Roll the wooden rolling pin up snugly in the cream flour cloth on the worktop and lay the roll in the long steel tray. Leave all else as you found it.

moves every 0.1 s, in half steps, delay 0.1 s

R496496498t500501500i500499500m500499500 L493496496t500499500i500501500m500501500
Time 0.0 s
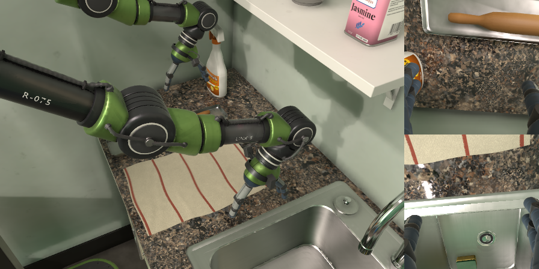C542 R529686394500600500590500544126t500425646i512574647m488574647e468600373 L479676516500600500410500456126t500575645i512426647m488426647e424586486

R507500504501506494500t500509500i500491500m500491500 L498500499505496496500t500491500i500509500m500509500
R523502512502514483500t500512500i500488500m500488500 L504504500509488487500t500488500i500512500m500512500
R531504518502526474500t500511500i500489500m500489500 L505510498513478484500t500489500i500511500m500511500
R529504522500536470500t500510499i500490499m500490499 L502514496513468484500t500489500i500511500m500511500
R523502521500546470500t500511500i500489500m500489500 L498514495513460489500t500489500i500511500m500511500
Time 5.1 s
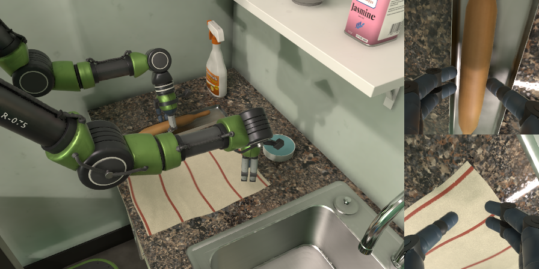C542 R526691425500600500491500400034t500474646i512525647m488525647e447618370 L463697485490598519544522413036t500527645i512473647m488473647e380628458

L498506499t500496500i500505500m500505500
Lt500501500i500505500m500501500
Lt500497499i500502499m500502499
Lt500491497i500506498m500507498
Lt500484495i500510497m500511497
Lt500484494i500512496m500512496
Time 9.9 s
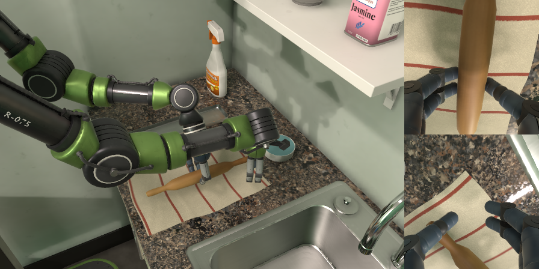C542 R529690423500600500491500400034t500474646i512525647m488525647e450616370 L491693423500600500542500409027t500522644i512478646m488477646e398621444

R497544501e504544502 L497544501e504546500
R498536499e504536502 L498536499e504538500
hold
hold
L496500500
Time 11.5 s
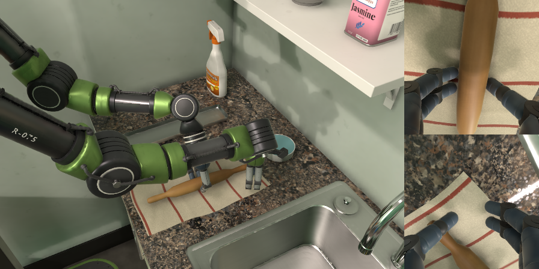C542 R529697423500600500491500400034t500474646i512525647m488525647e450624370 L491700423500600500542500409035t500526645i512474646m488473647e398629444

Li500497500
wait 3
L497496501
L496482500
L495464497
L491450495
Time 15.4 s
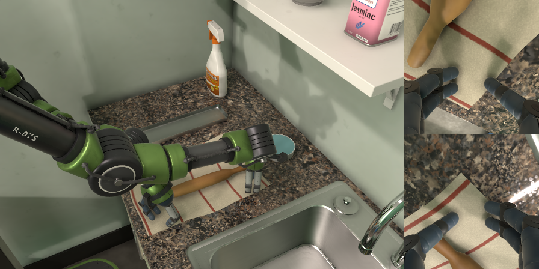C542 R529701423500600500490500401031t500476646i512524647m488524647e451623371 L466701393500600500581500442031t500524646i512476647m488476647e372638438

R493504501t500506500i500494500m500494500 L497508505t500495500i500505500m500505500
R491504504t500506500i500494500m500494500 L498506508t500494500i500505500m500505500
R489504503t500506500i500494500m500494500 L497506510i500505500m500505500
R488504505t500506500i500494500m500494500 L498506512t500495500i500505500m500505500
R486504506t500505500i500494500m500494500 L497506514t500494500i500505500m500505500
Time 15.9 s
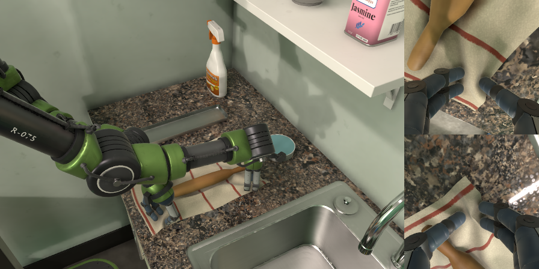C542 R528701424500600500490500401015t500485646i512517647m488517647e450624371 L466701394501600500581499442017t500518646i512483647m488484646e373638438

R486504506t500505500i500494500m500494500 L497506514i500505500m500505500
R486504506t500505500i500494500m500494500 L497506514t500495500i500505500m500505500
R487504504t500505500i500494500m500494500 L498506512t500495500i500505500m500505500
R487504504t500505500i500494500m500494500 L498506512t500495500i500505500m500505500
R489506503t500505500i500494500m500494500 Lt500495500i500505500m500505500
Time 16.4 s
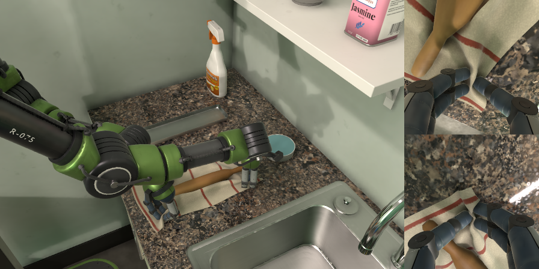C542 R526701424500600500490500401001t500491646i512509647m488509647e449625371 L467701396501600500581499442004t500511645i512490646m488490646e372638439

Rt500505500i500494500m500494500 Lt500496500i500505500m500505500
Rt500505500i500494500m500494500 Lt500496500i500505500m500505500
Rt500508496i500493497m500492497 Lt500501500i500505500m500505500
Rt500517491i500486493m500485493 Li500506500m500506500
Rt500525485i500480489m500479489 L496508503t500491496i500506497m500506497
Lt500483492i500511494m500511494
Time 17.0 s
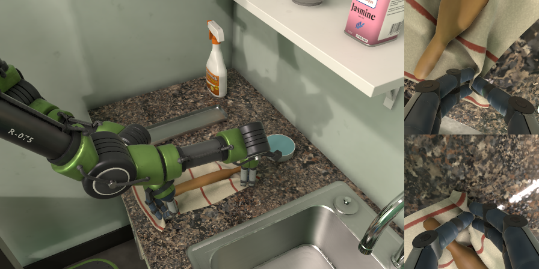C542 R526701425500600500490500401000t500494647i512505648m488506648e448625371 L467701397500600500581500442000t500508646i512495647m488495647e372638439

Lt500476488i500515491m500516491
Rm500480490 Lt500477488m500516491
hold
hold
hold
hold
hold
hold
R496506500500500500500
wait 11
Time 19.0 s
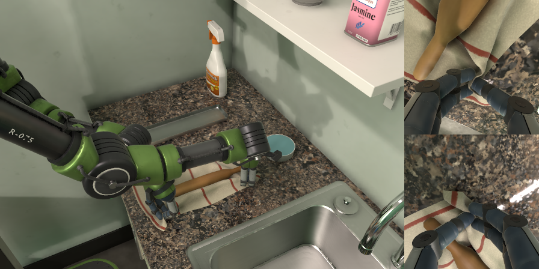C542 R526701425500600500490500401000t500495646i512505647m488505647e448625371 L467701397500600500581500442000t500507645i512496646m488497646e372638439

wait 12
R495494502 L493494505
R493480505 L491482509
R492466511 L489468512
R492454516 L488456514
R490452519 L486454518
R487454520 L483456523
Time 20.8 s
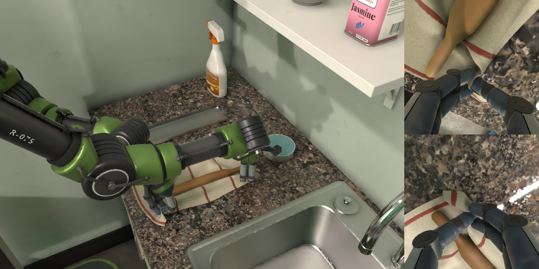C542 R525697427500600500490500401000t500495646i512505647m488505647e446626371 L466697399500600500581500442000t500507645i512496646m488496646e371639440

R488462523 L483462527
R487470525 L483470532
R485480528 L484480535
R483490532 L481490535
R481496535 L480498537
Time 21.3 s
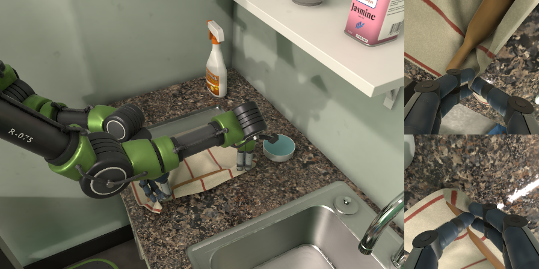C542 R523691431500600500490500401000t500495646i512505647m488506647e445626372 L463691403500600500581500442000t500507645i512496646m488496646e367639442

R480500537 L480502537
R480502537 L481504535
R482504534 L481504535
R484508530 L483508532
R486510527 L484510530
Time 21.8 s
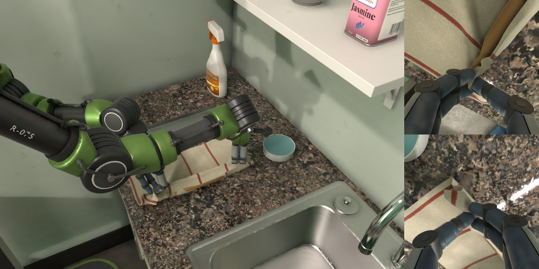C542 R520691438500600500490500401000t500495646i512505647m488506647e445626375 L460691411500600500581500442000t500507645i512496646m488496646e363640444

R488514523 L484514526
R487514520 L485516524
R490514519 L488516523
R491510518t500523487 L489514521t500479489m500516492
R492508516t500514492i500489494m500489494 L490508519t500487493i500508495m500508495
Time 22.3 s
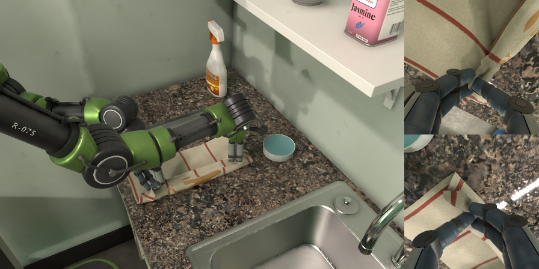C542 R518694442500600500490500401000t500495646i512505647m488506648e444625377 L458694416500600500581500442000t500507645i512496646m488496646e359641445

R493502514t500497498i500505498m500504498 L490504515t500503498i500494499m500494499
R491500513t500487499i500515499m500515499 L491500513t500514500i500488500m500484500
R491498513t500484500i500517500m500516500 L492498511t500517501i500483501m500483501
R489498512t500484501m500513500 L493498512i500486501
R492496511t500492500i500506500m500505500 L493496512t500505500i500492500m500494500
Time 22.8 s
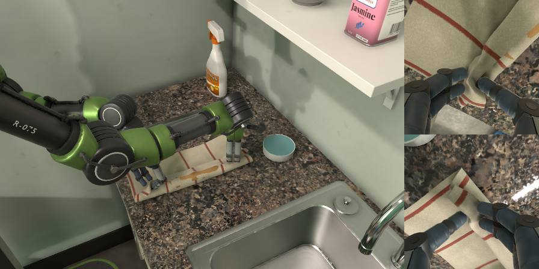C542 R517694445500600500490500401013t500485645i512515646m488516646e444624378 L456695419500600500581500442014t500517645i512486646m488485646e357641446

R493496510t500497500 L492496511t500501500i500498500
R493494510 L493492510
R493482510 L493482510
R492468511 L493470510
R493458510t500502500i500499500m500499500 L493460510
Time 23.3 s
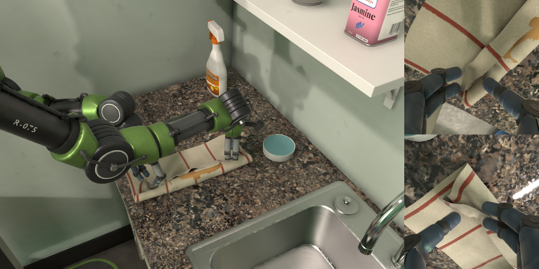C542 R515693448500600500490500401027t500477645i512521646m488521646e444624379 L455693421500600500581500442026t500523645i512479647m488479646e356641446

R491456509t500506498i500496499m500496499 L493456512t500505500i500495500m500495500
R488466501503496499500t500504500i500496500m500496500 L492464532500504500500t500513500i500486500m500487500
R482478491504492500500t500503501m500496501 L492476559500508500500t500513500m500487500
R474488477509484500500t500502501i500497501m500497501 L490486601500514500500
R462492464513478500500t500504500i500497500m500495500 L488490638500520500500
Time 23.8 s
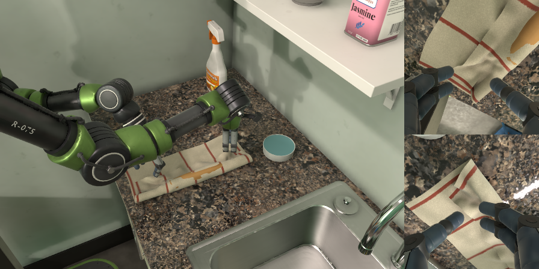C542 R514687448500600501492501400018t500482645i512518646m488517647e443625379 L454687427500600500580500440049t500534645i512468647m488468646e355641447

R448496452518472500500t500505500i500496501m500494500 L490492669500524500500
R440496446520466501500t500505500i500496500m500494500 L496494685500528500500
R434498441521462502500t500504500i500495500m500495500 L505494683502530501500
R431498437523460503500t500505500i500495500m500494500 L516496671502530501500
R432498440522462505500t500505500i500495500m500494500 L534498655502530501500
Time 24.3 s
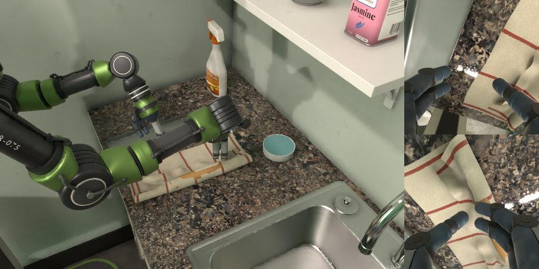C542 R505686440499599512510512401007t500488645i512513647m488511647e434632369 L453686456500600499571500429053t500536645i512465647m488465646e357641448

R435498443522464505500t500504500i500495500m500495500 L550500641502530501500
R444498452520468506500t500504500i500495500 L570500634502532501500
R451502461515472506500t500504498i500497498m500496498 L583500630500532500500
R460506472512476507500t500511495i500491496m500490496 L590500622500530500500
R467512481509482505500t500518490i500486493m500485492 L586498611500528500500
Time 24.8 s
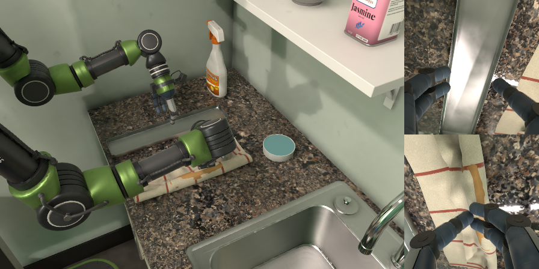C542 R492686430492596525533526409000t500494645i512505646m488504646e426637361 L465686486499600500553500415053t500536645i512465647m488465646e377637460

R475518487507486504500t500516491i500488494m500486493 L571498589501522498500
R481520490505490503500t500508496i500494498m500492496 L554498565503516499500
R486514493t500501500i500499500m500498499 L532498537
R491508495t500498501i500502501m500501500
L503496506501502498500
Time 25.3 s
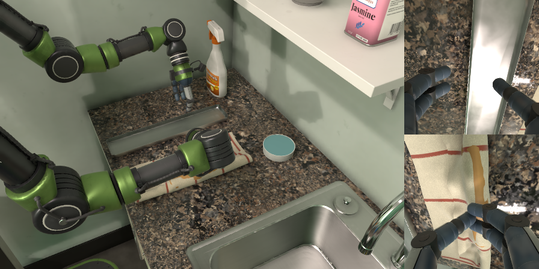C542 R489689428487595528539531413000t500497644i512503645m488502646e424637359 L477686501499600500542500409053t500536645i512465647m488465646e395627472

hold
L498498499
Rm500499500
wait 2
R499498497
Ri500499500m500498499
hold
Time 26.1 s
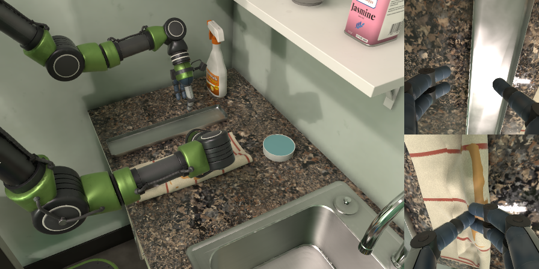C542 R488689428487595528540531414000t500495644i512505646m488504646e424637359 L478686501500600500541500409053t500536645i512465647m488465646e396626473

hold
R496514503
R496528507
R494536511
R493536514
R487528520507500504500t500501500
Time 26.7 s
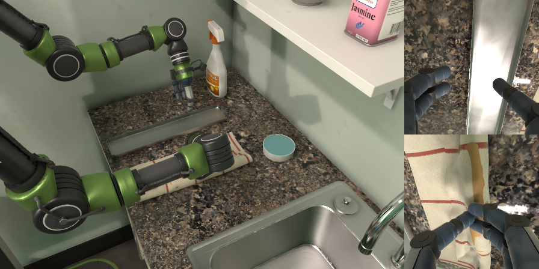C542 R488693429487595528539531414000t500495644i512504646m488503646e425637359 L478686501500600500541500409053t500536645i512465647m488465646e396626473

R482522529512500507500t500508496i500496498m500493497
R480520534519500510500t500516492i500492496m500490496
R478520538523500512500t500519489i500490495m500488494
R480518539527500512500
R478518538531500514500t500518490i500492496
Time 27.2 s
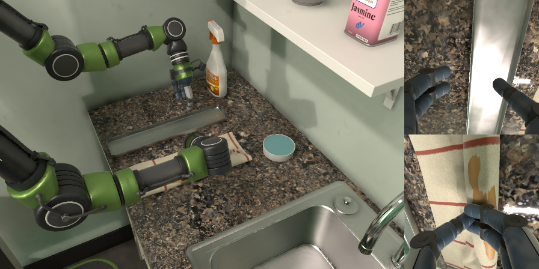C542 R486695435483592536538540417000t500495644i512499643m488498644e426637361 L478686501500600500541500409053t500536645i512465647m488465646e396626473

R476518537535500516500
R476520537535500519500
R478520538534500518500
R479520536532500517500i500495497m500491495
R479518536528500515500
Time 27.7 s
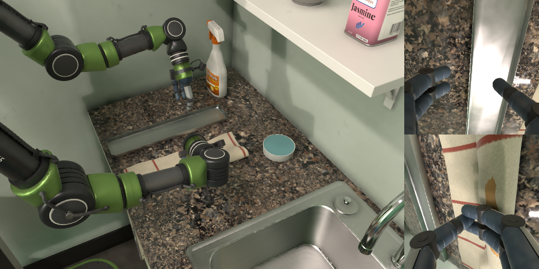C542 R482695443476581554534559427000t500495644i512497643m488497644e428636362 L478686501500600500541500409053t500536645i512465647m488465646e396626473

R477514535525500513500
R474514536521500511500
R474514536519500512500m500489494
R475514539515500510500i500493496
R476514537
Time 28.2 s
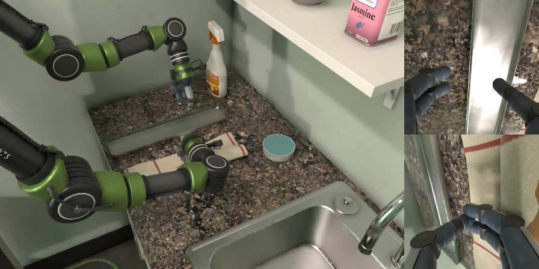C542 R479695450471571565530571436000t500496644i512498643m488499645e431635364 L478686501500600500541500409053t500536645i512465647m488465646e396626473

R482500526504500505500
R490480511496498500500t500518490
R495462497482498495500i500493495
R501448489471500487500
R505458473460500481500 L496496495500500500500
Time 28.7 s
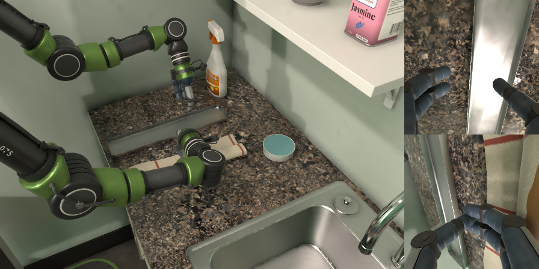C542 R477694455470571564530570436000t500497643i512499644m488499645e429635365 L478686502500600500541500409053t500536645i512465647m488465646e396626473

R513474457455502479500
R526488437453502478500m500489494
R535496426455502479500t500511494i500496497m500494496
R537498425460500481500t500505498i500501500m500499499 L500500500
R530500434469500486500t500498501i500505502m500503501
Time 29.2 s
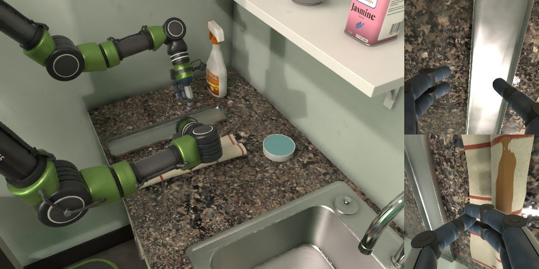C542 R480689446481589541537545419000t500497643i512500644m488500645e424637363 L478686501500600500541500409053t500536645i512465647m488465646e396626473

R519498456m500503501
R507498474t500499500i500504502
Ri500503501
hold
R498500499498500499500t500499500
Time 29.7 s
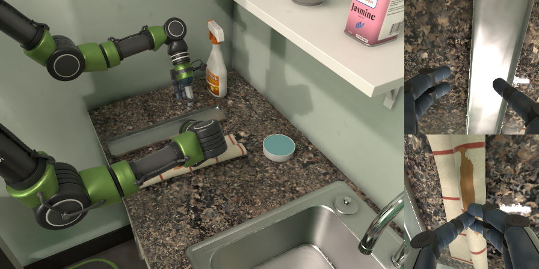C542 R484689437487595529540532414000t500495644i512504645m488503646e424637361 L478686501500600500541500409053t500536645i512465647m488465646e396626473

hold
hold
R494500508
R488500519500498500500
R486504527i500499500
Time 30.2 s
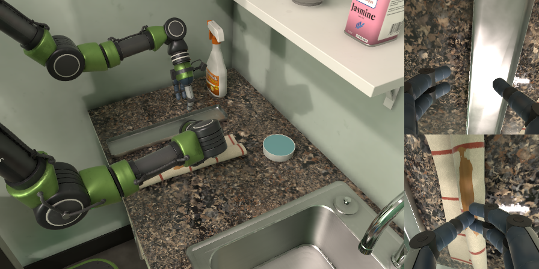C542 R484690437487595528540531414000t500495644i512505646m488503646e424637362 L478686501500600500541500409053t500536645i512465647m488465646e396626473

R486506527
R490516519
R493524510
R496530503
R497532501502500501500i500499500
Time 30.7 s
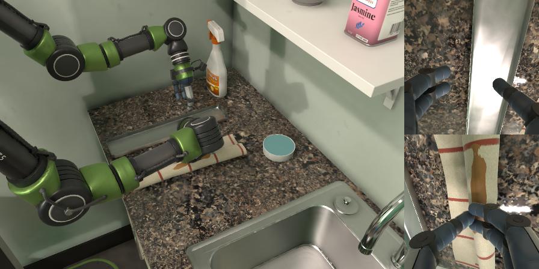C542 R482692442487595528540531414000t500494644i512505646m488503646e424637363 L478686502500600500541500409053t500536645i512465647m488465646e396626473

R493524512508500502500
R485520524515500506500t500508496i500495498m500496498
R481520533519500510500t500516491i500491496m500491496
R478520538523500512500t500520489i500490495m500489495
R478518538527500514500t500519490
